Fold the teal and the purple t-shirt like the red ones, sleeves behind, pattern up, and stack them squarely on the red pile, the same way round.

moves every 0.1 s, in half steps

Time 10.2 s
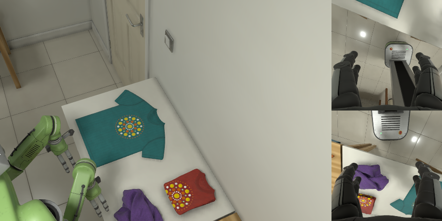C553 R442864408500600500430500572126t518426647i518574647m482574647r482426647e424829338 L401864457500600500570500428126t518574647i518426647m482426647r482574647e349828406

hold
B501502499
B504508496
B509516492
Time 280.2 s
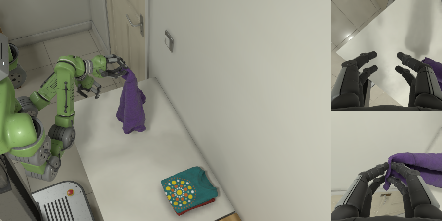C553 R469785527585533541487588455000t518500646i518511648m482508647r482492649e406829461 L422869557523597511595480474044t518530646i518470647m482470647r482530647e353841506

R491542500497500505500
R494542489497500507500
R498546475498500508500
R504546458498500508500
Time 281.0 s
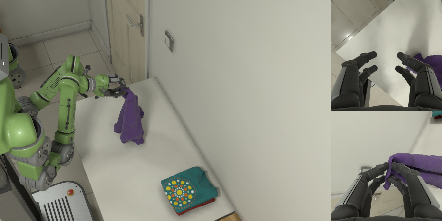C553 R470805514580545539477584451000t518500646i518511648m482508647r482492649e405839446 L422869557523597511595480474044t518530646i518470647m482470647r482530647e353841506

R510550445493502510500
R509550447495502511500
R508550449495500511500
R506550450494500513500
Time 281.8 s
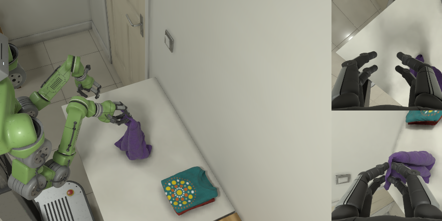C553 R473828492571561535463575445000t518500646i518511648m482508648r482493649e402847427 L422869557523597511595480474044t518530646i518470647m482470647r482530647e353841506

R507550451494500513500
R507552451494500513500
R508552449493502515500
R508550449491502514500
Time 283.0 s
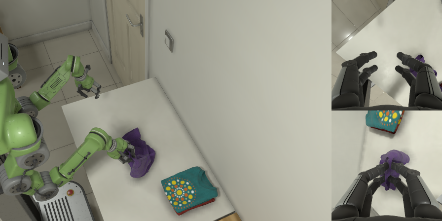C553 R479861461548585524443550435000t518500646i518510647m482508648r482493649e393851415 L422869557523597511595480474044t518530646i518470647m482470647r482530647e353841506

R509550451491500516500
R509548451492500516500
R508544455492502516500
R506540459491502516500
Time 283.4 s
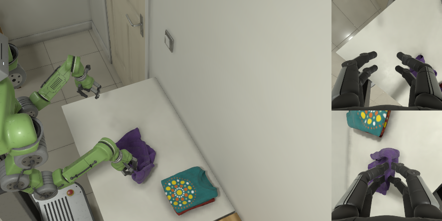C553 R481872451537591519438539432000t518500646i518511647m482508648r482493648e393851416 L422869557523597511595480474044t518530646i518470647m482470647r482530647e353841506

R506536463491500514500
R506532468494500513500
R504528471495500511500
R503524475494500508500
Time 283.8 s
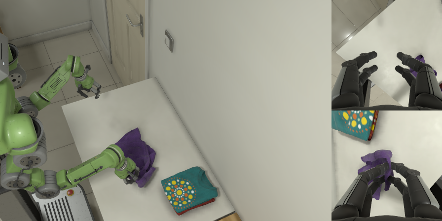C553 R482879443528595514434530431000t518500646i518510647m482508648r482493648e396851417 L422869557523597511595480474044t518530646i518470647m482470647r482530647e353841506

R503520479495500506500
R502514481496500505500
R500512485497500505500
R500508491
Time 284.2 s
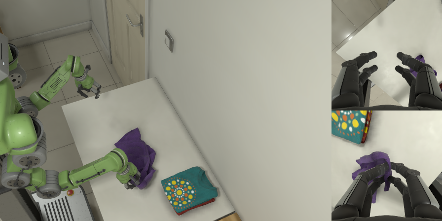C553 R483883440524596512433525430000t518500646i518510647m482508648r482493648e397851417 L422869557523597511595480474044t518530646i518470647m482470647r482530647e353841506

R500504496
hold
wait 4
R497500501
hold
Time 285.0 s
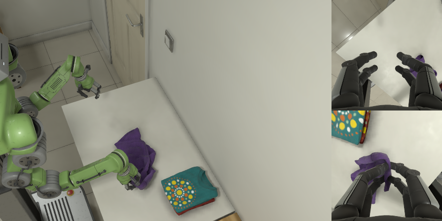C553 R483884439524596512433525430000t518500646i518510647m482508648r482493648e397851417 L422869557523597511595480474044t518530646i518470647m482470647r482530647e353841506

hold
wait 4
R499506497498500504500
R500516496497500507500
R501526494496500509500
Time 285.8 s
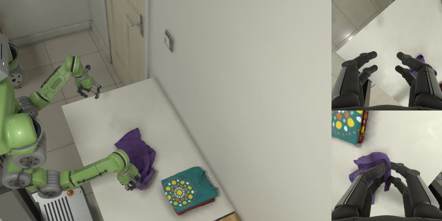C553 R483886439521597510433522430000t518500646i518510647m482508648r482493648e399851417 L422869557523597511595480474044t518530646i518470647m482470647r482530647e353841506

R502534492495500511500
R502538490494500513500r500544466
R502536490492500512500
R500530491494500508500i500457469
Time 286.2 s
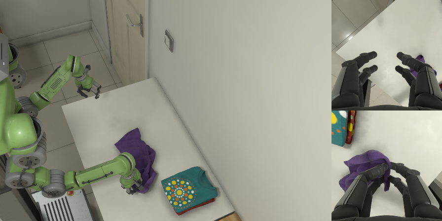C553 R483893437512599506431513429000t518500646i518510647m482508648r482493648e402851418 L422869557523597511595480474044t518530646i518470647m482470647r482530647e353841506

R498520495497500507500
R499510497
hold
hold
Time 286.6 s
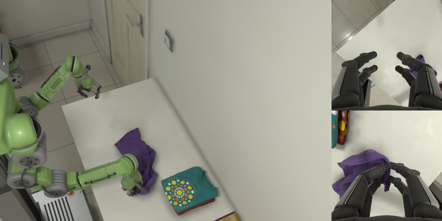C553 R483896436509599505431510429000t518500646i518510647m482508648r482493648e404851418 L422869557523597511595480474044t518530646i518470647m482470647r482530647e353841506

hold
R499500497t501527481i500458470m500458469r500543467
Rt501514490i500472483m500472482r500528481
R497500497499500502500t500488499i500499496m500501496r500499495
R497500497498500504500t500475500i500518499m500520499r500479498
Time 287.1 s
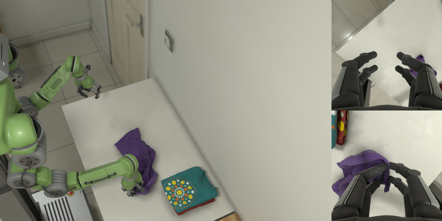C553 R483897436508600504431509428001t518493645i518510646m482508645r482492646e404851418 L422869557523597511595480474044t518530646i518470647m482470647r482530647e353841506

R498500495t500471501i500522500m500524500r500476499
R500500496499500502500m500522501r500478501
R499500497499500502500t500492500i500509500m500509500r500491500
Rt500499500i500502500m500502500r500498500
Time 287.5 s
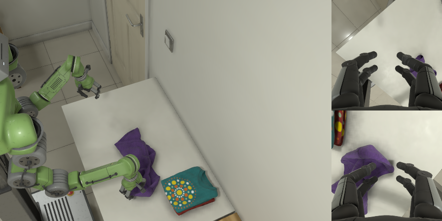C553 R483897435507600504430507429046t518469646i518530646m482531646r482469646e405851419 L422869557523597511595480474044t518530646i518470647m482470647r482530647e353841506

hold
Rt500501500
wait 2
R498496499
R498494499 L500500500500498500500
R498490499499500502500 L501500498498494499500
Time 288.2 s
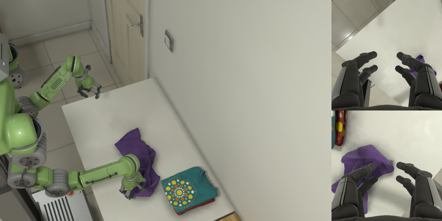C553 R483896435506600504430507428044t518470646i518530646m482530646r482470646e405851419 L422869557523597511595480475044t518530646i518470647m482470647r482530647e354841506

R498484499 L503500499498492499500
R498476499500498500500 L503500499497492501500
R497472501 L504500500497490501500
R499468502500498500500 L507498499496486500500
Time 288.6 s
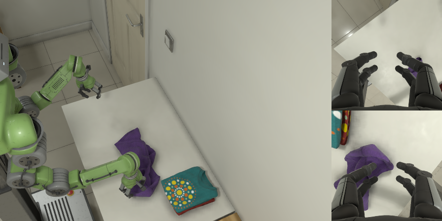C553 R483891435506600503431507428044t518470646i518530646m482530646r482470646e406849419 L423869557522597511596480482044t518530646i518470647m482470647r482530647e355841507

R498464504499496502500 L507500499496482500500
R497460505 L509502500496480500500
R498458508498496499500 L512502499494478499500
R498462508497494501500 L512502499493476501500
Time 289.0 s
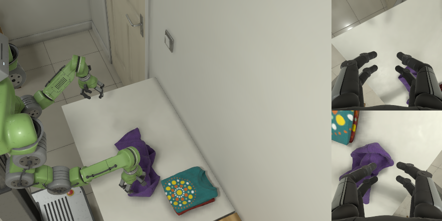C553 R483883437506600502433506426044t518470646i518530646m482530646r482470646e408846419 L426870557520597510598480498044t518530646i518470647m482470647r482530647e357842509

R498470510499492502500 L513502500493474501500
R500480515499492502500 L515502500493472501500
R500488520499492502500 L515504500493470501500
R499492526499490502500 L517502501494468499500
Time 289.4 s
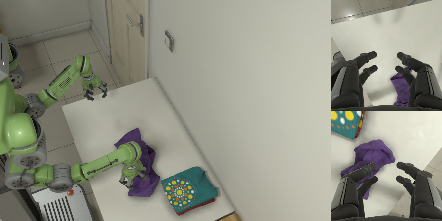C553 R483880440504600502438504422044t518470646i518530646m482530646r482470646e410842420 L429871557517598509596482520044t518530646i518470647m482470647r482530647e361842511

R498494532499488502500 L517502501494468499500
R499494539499486502500 L517502501494468499500
R500494544499484502500 L517502501493468501500
R500494548499484502500 L516502503493468501500
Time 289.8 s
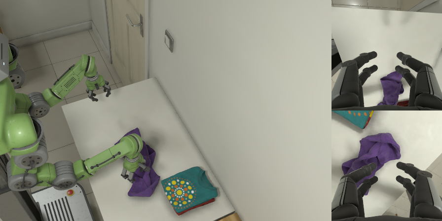C553 R483879449502600501446502416044t518470646i518530646m482530646r482470646e413841423 L433871557514599508589484543044t518530646i518470647m482470647r482530647e365842514

R500496553499484502500e517484516 L516502503494468499500
R501496555499482502500 L519502502494468499500
R500496557500482500500 L519502502494468499500
R500496557500482500500 L517504501496468500500
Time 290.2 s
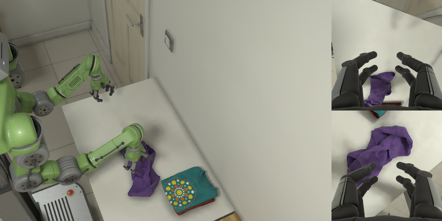C553 R484878461501600500458501409044t518470646i518530646m482530646r482470646e417838427 L437872558513599506576486563044t518530646i518470647m482470647r482530647e370842516

R500496557499482502500 L516504503496468500500
R500496557501484503500 L517504501495468502500
R500498557502484501500 L517502501495468502500
R500498553500484500500 L517504501496468500500e518494508
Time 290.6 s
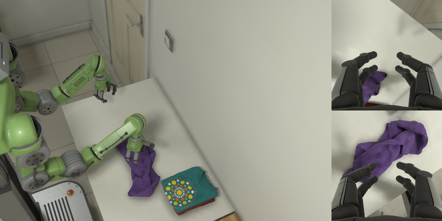C553 R484878474500600500469500405044t518470646i518530646m482530646r482470646e421836433 L441873559510599505559490580044t518530646i518470647m482470647r482530647e374842518

R499498550500484500500 L517504501496468500500
R498500547503484499500 L515504500495468502500
R497502549503484499500 L515504500495468502500
R498504552501484498500 L518506499495468502500
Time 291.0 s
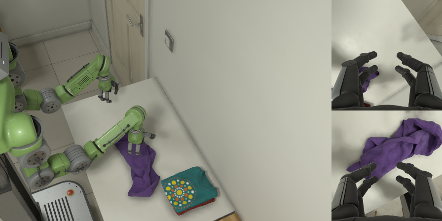C553 R484878484500600500481500402044t518470646i518530646m482530646r482470646e425835438 L445875559508600504538494592044t518530646i518470647m482470647r482530647e378841520

R499508555500482500500 L517508501497468503500
R499514555502482501500 L517508501497468503500e524492511
R497516554503482499500 L518508499496468505500e522488510
R495518553501482498500 L518508499496468505500
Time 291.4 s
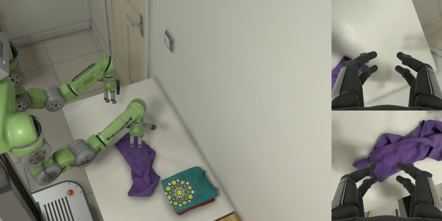C553 R484882496500600500494500400044t518470646i518530646m482530646r482470646e428834445 L449877559503600502516498599044t518530646i518470647m482470647r482530647e382840522

R496520551501484498500 L516508499498468504500
R499524546503486499500 L515510500498466504500
R497528540502486501500 L515510500498466504500
R498528532502488501500 L516510499497468501500
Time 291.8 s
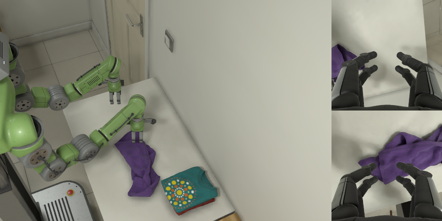C553 R484887506499600500505500400044t518470646i518530646m482530646r482470646e430834451 L453879560500600501491499600044t518530646i518470647m482470647r482530647e387840524

R497528525501492498500 L517510497499470502500
R498530514501496498500 L515510496500470500500
R497530505 L511510496500472500500
R500530500503498499500 L509510495500474500500
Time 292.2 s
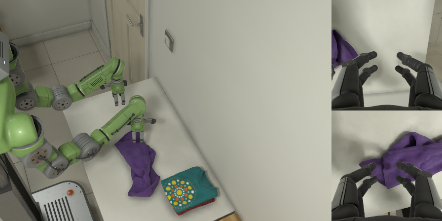C553 R484894509500600500508500400044t518470646i518530646m482530646r482470646e431835453 L456882559499600500470500595044t518530646i518470647m482470647r482530647e390841525

R499534497 L509508495500476500500
R499536497 L507508494501480498500
R499536497 L506506496501482498500
R498532499500500500500 L504506495500484500500
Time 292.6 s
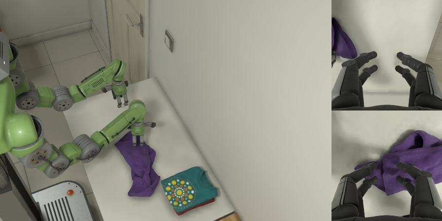C553 R484902509500600500508500400044t518470646i518530646m482530646r482470646e431837453 L458884559500600500456500590044t518530646i518470647m482470647r482530647e391842525

R496528498 L504504495500488500500
R496522498 L504504495500490500500
R499516497 L503502497500492500500
R499510497 L501502498500494500500
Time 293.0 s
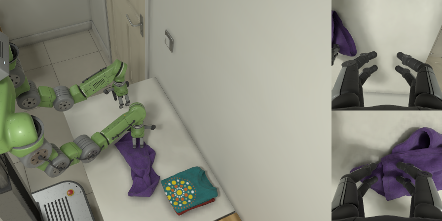C553 R484907509500600500508500400044t518470646i518530646m482530646r482470646e431838453 L459885558499600500450500587044t518530646i518470647m482470647r482530647e392843525

R499506497 L499500497
hold
hold
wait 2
R499500497t500502500i500498500m500498500r500502500
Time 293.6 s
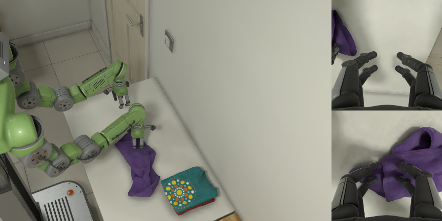C553 R484907509500600500508500400044t518470646i518530646m482530646r482470646e431839453 L459885558500600500449500586044t518530646i518470647m482470647r482530647e392843525

R499502497t500504500i500495500m500495500r500504500
R499504497t500504500
Rt500504500i500496500m500495500r500504500
Rt500504500i500496500m500496500r500504500
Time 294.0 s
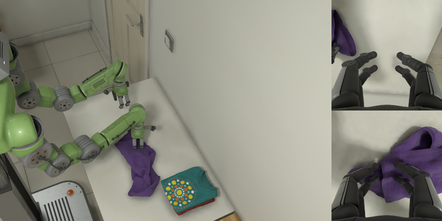C553 R484908509500600500508500400034t518475646i518525646m482525646r482474646e431839453 L459885558500600500449500586044t518530646i518470647m482470647r482530647e392843525

R499500497t500504500i500496500m500496500
R500500496t500504500i500496500m500496500r500504500
Rt500504500i500496500m500495500r500504500
R500498496t500504500i500496500
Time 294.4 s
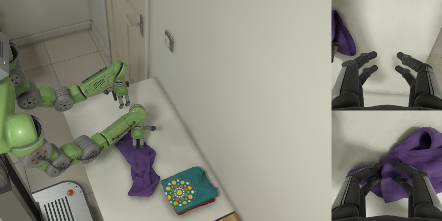C553 R484908509500600500508500400025t518480646i518520646m482521646r482478646e431839453 L459885558500600500449500586044t518530646i518470647m482470647r482530647e392843525

R499498493t500504500i500496500m500495500r500504500
R499498493t500504500i500496500m500495500r500504500
R499500493t500504500i500496500m500495500
Rt500504500i500496500m500495500r500504500
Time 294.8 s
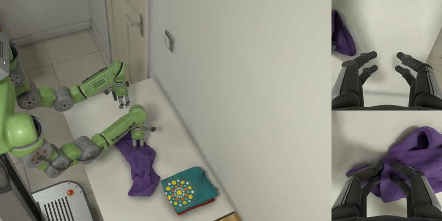C553 R484908508500600500508500400015t518485646i518516646m482515647r482482646e430839452 L459885558500600500449500586044t518530646i518470647m482470647r482530647e392843525

R498498495t500504500i500496500m500495500
R498498495t500504500i500496500m500495500r500504500
Rt500504500i500495500m500495500r500504500
R500498496t500504500i500495500m500495500r500504500
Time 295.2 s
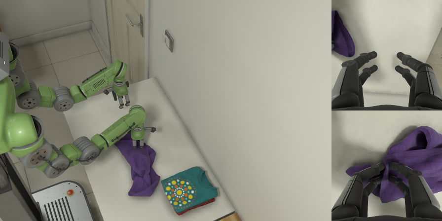C553 R484908507500600500508500400006t518490646i518511647m482510647r482487646e430840452 L459885558500600500449500586044t518530646i518470647m482470647r482530647e392843525

R499498497t500504500i500495500m500495500r500504500
Rt500504500i500495500m500495500r500504500
Rt500505500i500495500m500494500r500504500
Rt500505500i500494499m500494499r500505500
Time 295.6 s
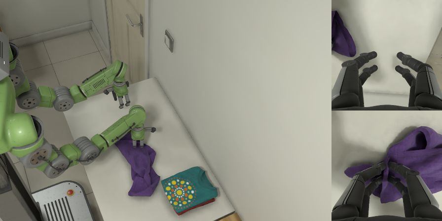C553 R484908507500600500508500400001t518492648i518509648m482506648r482489647e430840452 L459885558500600500449500586044t518530646i518470647m482470647r482530647e392843525

Rt500506499i500492499m500493499r500506500
Rt500502499i500496499
Ri500496498m500496498r500508499
Rt500511495i500485493m500486493r500513494
R499496497t500522489i500470483m500470482r500529484
R497492497500502500500t500531480i500458469m500457468r500540470 L499500497
